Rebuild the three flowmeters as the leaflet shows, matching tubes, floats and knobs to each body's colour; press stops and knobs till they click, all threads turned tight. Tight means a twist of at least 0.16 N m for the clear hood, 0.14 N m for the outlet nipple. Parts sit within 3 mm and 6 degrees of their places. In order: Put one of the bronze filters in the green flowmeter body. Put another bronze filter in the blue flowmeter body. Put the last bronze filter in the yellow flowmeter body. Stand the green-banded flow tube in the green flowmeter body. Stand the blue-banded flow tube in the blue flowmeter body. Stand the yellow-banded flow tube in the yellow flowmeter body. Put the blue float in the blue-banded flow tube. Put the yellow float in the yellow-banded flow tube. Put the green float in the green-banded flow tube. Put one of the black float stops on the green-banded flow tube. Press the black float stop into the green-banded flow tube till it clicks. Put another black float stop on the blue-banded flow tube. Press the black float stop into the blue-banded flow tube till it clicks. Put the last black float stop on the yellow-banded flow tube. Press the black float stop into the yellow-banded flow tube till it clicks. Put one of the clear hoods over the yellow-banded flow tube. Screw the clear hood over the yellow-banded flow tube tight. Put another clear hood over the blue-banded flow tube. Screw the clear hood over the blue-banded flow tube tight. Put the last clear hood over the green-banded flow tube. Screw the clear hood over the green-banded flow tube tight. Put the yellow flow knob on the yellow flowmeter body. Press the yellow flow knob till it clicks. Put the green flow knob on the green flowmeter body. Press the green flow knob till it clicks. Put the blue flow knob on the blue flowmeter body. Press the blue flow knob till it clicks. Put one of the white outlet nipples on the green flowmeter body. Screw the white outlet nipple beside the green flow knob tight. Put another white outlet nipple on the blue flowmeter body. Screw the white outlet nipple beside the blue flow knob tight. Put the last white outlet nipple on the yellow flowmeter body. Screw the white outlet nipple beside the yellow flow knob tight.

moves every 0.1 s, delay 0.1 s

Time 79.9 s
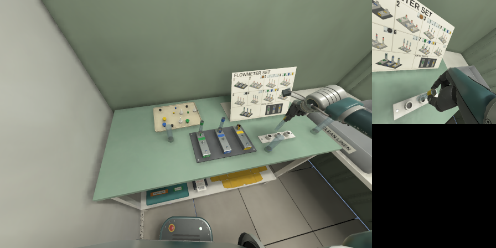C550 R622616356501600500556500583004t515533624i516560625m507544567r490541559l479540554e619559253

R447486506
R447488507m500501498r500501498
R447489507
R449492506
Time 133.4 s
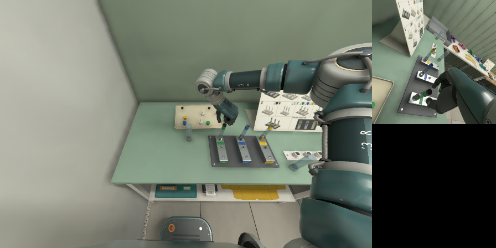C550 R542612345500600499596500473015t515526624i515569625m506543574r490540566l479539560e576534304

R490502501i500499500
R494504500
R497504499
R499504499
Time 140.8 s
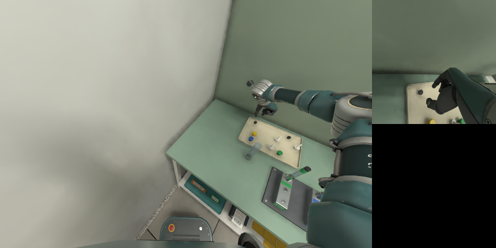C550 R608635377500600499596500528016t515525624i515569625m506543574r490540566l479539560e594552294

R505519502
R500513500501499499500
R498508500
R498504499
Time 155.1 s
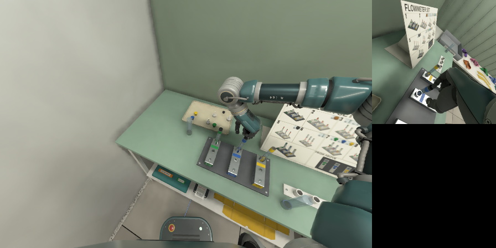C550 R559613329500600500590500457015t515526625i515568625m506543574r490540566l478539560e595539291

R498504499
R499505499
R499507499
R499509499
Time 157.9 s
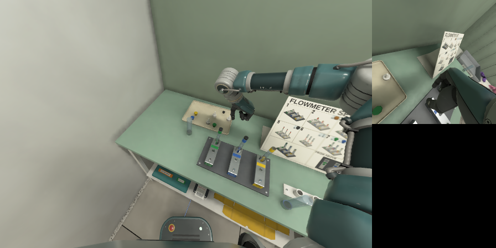C550 R560613354500600498600500499017t515525625i515570626m506544574r490540566l478539560e587535297

R502519550501465500500
R502520550501465500500
R501522549502466500500
R501524549502467500500
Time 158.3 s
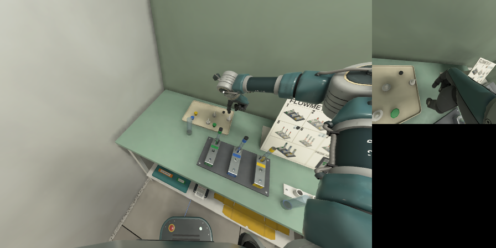C550 R561621375500600498589501546017t515525625i515570626m506544574r490540566l478539560e584541301

R501524546501470500500
R502525543501473501500
R501525536502477501500
R501525529502482501500
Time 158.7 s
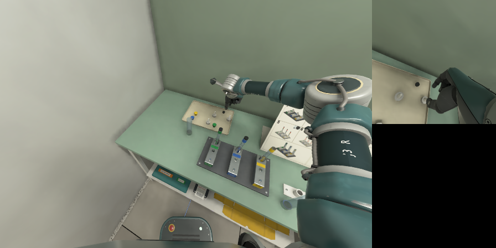C550 R563631394501600498562502579017t515525625i515570626m506544574r490540566l478539560e580550304

R500523519502487500500
R499521510501492500500
R499516503501496500500
R499511500
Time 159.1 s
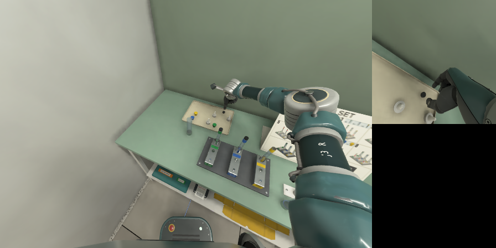C550 R563641403501600499545501590017t515525625i515570626m506544574r490540566l478539560e575559307

R499506498
hold
R499500498
hold
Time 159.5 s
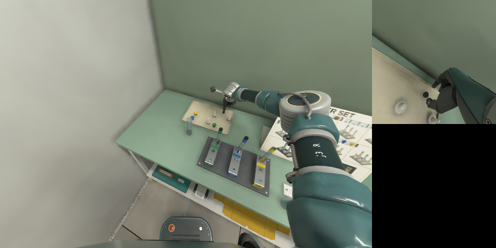C550 R563644403500600499544501590017t515525625i515570626m506544574r490540566l478539560e574562307

hold
R499505499
R500512500
R500518500
R500520500t500504500i500497500
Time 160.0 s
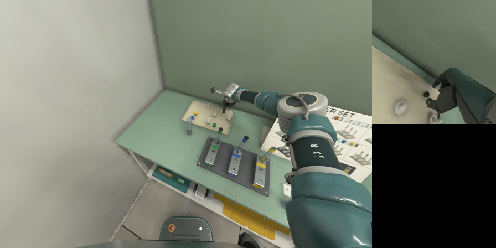C550 R563646404500600499544501590017t515525625i515570626m506544574r490540566l478539560e574563308

R500516499t500506500i500495500
R500510499i500495500
R499504499t500505500i500494500
Rt500505500i500494500
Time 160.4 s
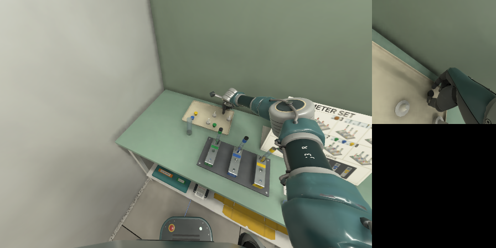C550 R564653404500600499544501590010t515530625i515566626m506544574r490540566l478539560e571568308

Rt500505500i501494500
Rt500502499i500498499
Rt501506498i501494498m500500499r500500499l501500499
Rt501508497i501492497m500500497r500500497l501500497
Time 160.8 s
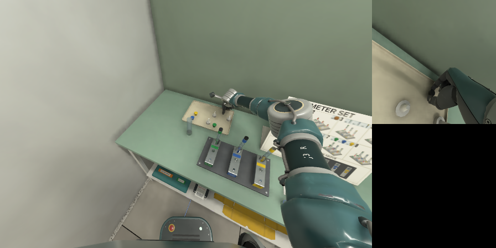C550 R564654404500600499544500590005t515532625i516562626m506544574r490540566l478539560e571569308

Ri501493498
Rm500500497r500500497l501500497
Rm500500497r500500497l501500497
Rm500500497
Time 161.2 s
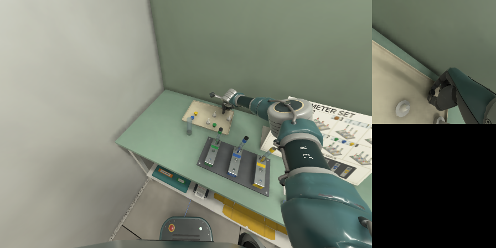C550 R564654404501600499544500590003t515534624i516561625m506544571r490540563l479539557e571569308

R499498498m500500497r500500497l500501498
hold
Rm500500497r500501498l500501498
hold
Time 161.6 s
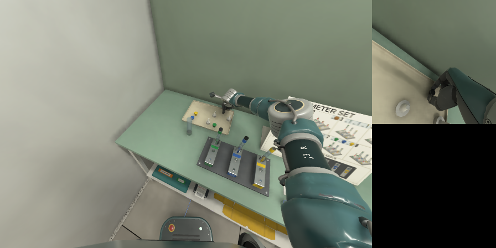C550 R564654404500600499544500590003t515534624i516560625m507544568r490540559l479540554e571568308

R499499498
Rm500501498r500502499l500501499
R499496498
R499490498
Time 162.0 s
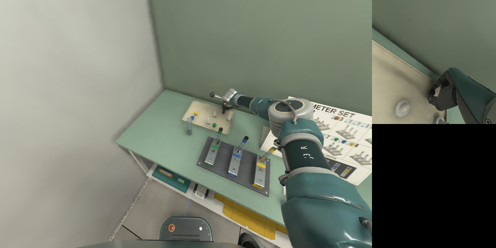C550 R564654404500600499544500590003t515534624i516560625m507544565r490541558l479540552e571568308

R498480495
R497471489
R497462482e522468491
R496456475
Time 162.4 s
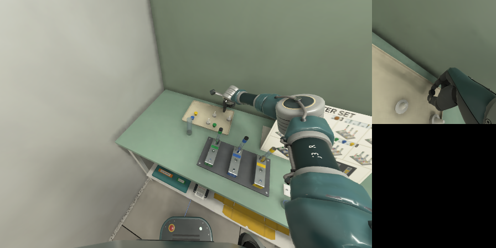C550 R563647402501600500544500590004t515533624i515561625m507545564r490542557l478541552e575563307

R495451470
R495450468
R495451469
R494453469
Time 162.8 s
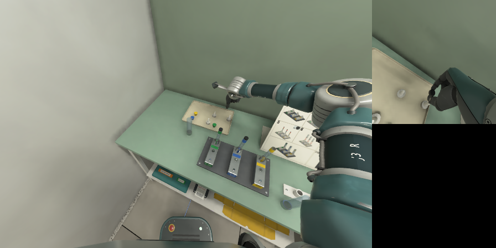C550 R562628392501600500544500590005t515533624i515561625m507545564r490542557l478541552e587548300

R494457471
R495462474
R496470478
R496477482e507486488
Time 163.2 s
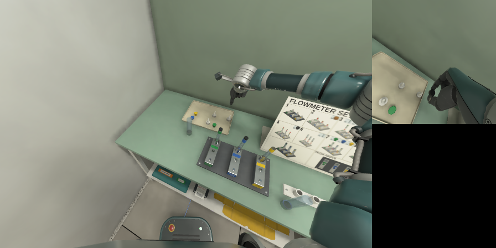C550 R560611381500600500544500590005t515533624i515561625m507545564r490542557l478541552e595538291

R496484486e504490492
R497491490
R498497494
R499500497
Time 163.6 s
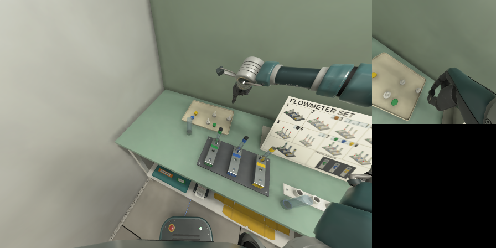C550 R559603375500600500544500590005t515533624i515561625m507545564r490542557l478541552e597534288

hold
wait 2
B500500499
B500500493
B499501482
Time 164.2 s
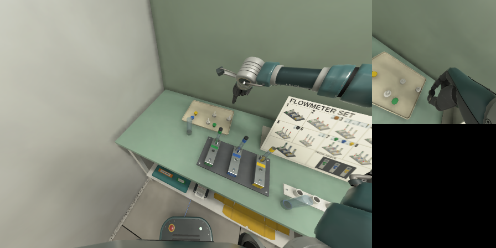C550 R559604374500600499544501590005t515533624i515561625m507545564r490542557l478541552e597534287

B498501467
B496501454
B496501442
B495502433
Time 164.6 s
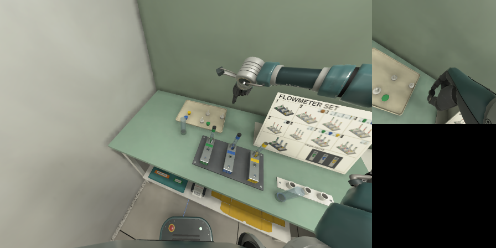C550 R559604374500600499544501590005t515533624i515561625m507545564r490542557l478541552e598534287

B495502426
B495502423
B495502421
B495502421
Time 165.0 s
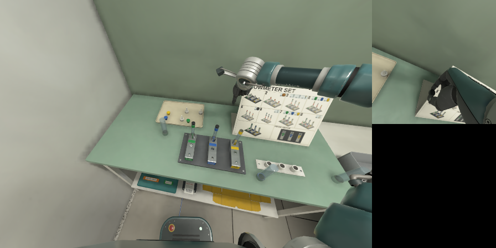C550 R559603374500600499544500590005t515533624i515561625m507545564r490542557l478541552e597534287

B494502424
B495502430
B496502438
B497501448
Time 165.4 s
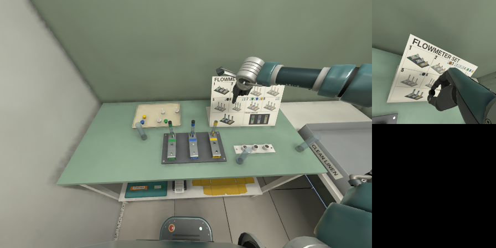C550 R559604374500600499544501590005t515533624i515561625m507545564r490542557l478541552e597534287

B497501460
B498500474
B499500488
hold
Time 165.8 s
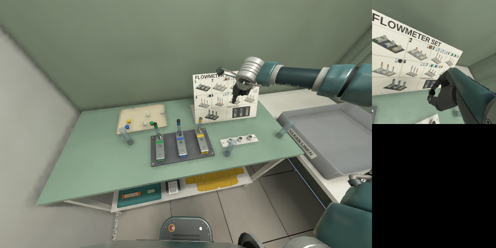C550 R559604375500600499544501590005t515533624i515561625m507545564r490542557l478541552e597534288

hold
hold
hold
hold
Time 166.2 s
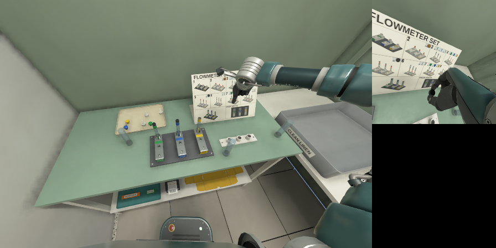C550 R559604374500600499544501590005t515533624i515561625m507545564r490542557l478541552e597534287

R499493498
R496488498500502500500
R487485495500507500500
R474486490500513500500
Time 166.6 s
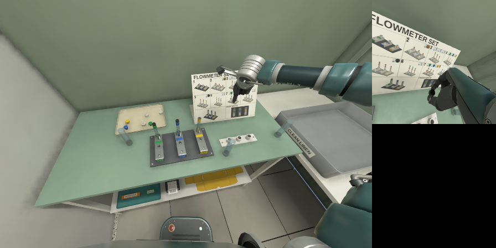C550 R559601374500600499545501589005t515533624i515561625m507545564r490542557l478541552e597533287

R461492485500522499500
R452499481500529499500
R448505480500534499500
R448508479500536500500e445497533
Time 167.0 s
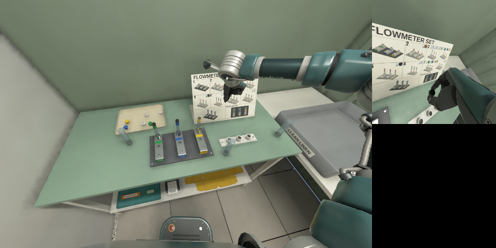C550 R545598369500600500568500574005t515533624i515561625m507545564r490542557l478541552e586529295

R450510480500535500500
R453512481500532499500
R459514483499527499500
R467515486499521500500
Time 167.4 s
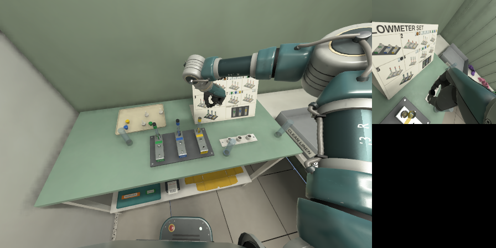C550 R525602362500600500594500533005t515533624i515561625m507545564r490542557l478541552e566529307

R478516491500514500500
R487517494500508500500
R494514497500504500500
R498509498
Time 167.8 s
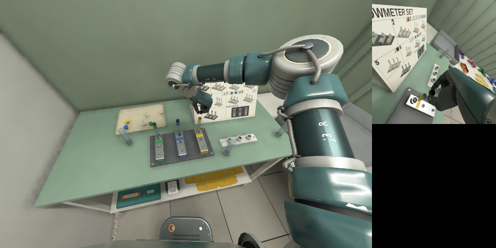C550 R515609357501600500599499511005t515533624i515561625m507545564r490542557l478541552e555534312

R499504499
R499501499
hold
hold
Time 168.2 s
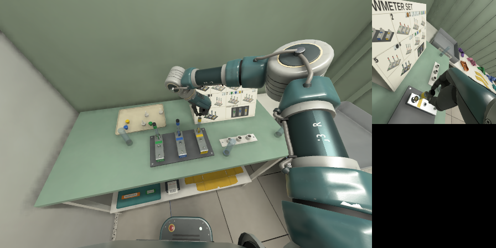C550 R515611357500600500600500510005t515533624i515561625m507545564r490542557l478541552e554536312

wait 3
R499500499
R499502499
R499504499
R499504499
R499504499
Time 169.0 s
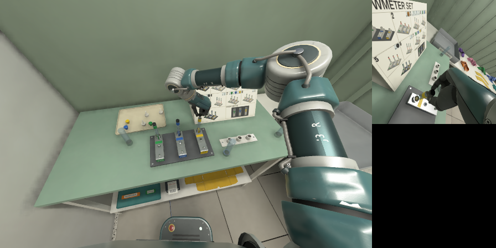C550 R515612358500600500599500510005t515533624i515561625m507545564r490542557l478541552e554536312

R499504499
R499504499
R499503499
R499503499
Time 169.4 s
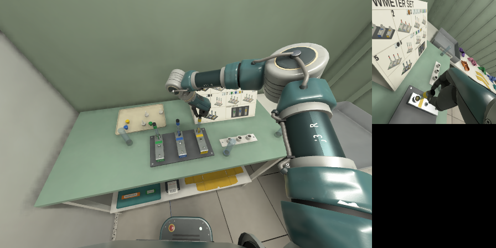C550 R515614358500600500599500510005t515533624i515561625m507545564r490542557l478541552e554537313

R499504499
R499505499
R499505499
R499503499
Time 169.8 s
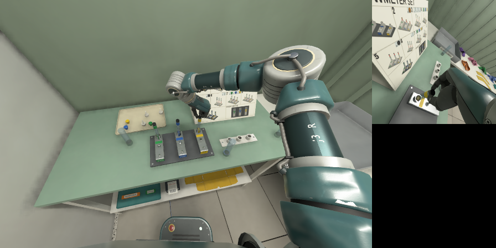C550 R515616358500600500599500510005t515533624i515561625m507545564r490542557l478541552e554538313

R499501499
hold
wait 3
R499500499
hold
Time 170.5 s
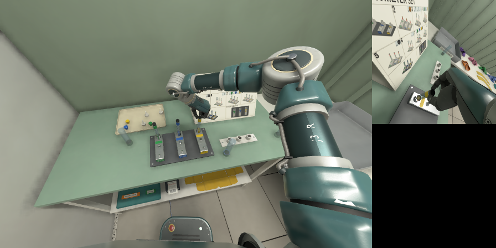C550 R515617358500600500599500510005t515533624i515561625m507545564r490542557l478541552e553539313

hold
R499500499t500503499i500496499
Rt500499500i500499500
Ri500501500
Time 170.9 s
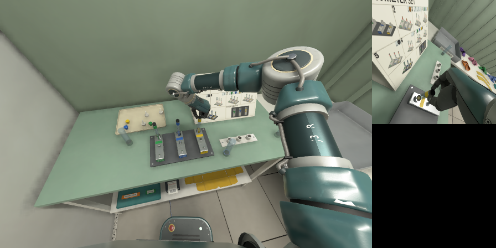C550 R515617358500600500599500510006t515532624i515561625m507545564r490542557l478541552e553539313

Rt500499500i500502500
Rt500498500i500503500
Rt500497500i500503500
Rt500495500i499504500m500500502r500499502l500499502
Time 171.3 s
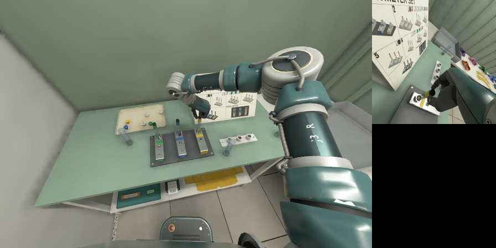C550 R515617358500600500599500510009t515530624i515564626m507545564r490542557l478541552e553539313

Ri500503500m500497504r500497504l500499504
Ri500502500m500498505r500498506l500499503
Rm500500503l501498503
Rm500500502r500501503l501499503
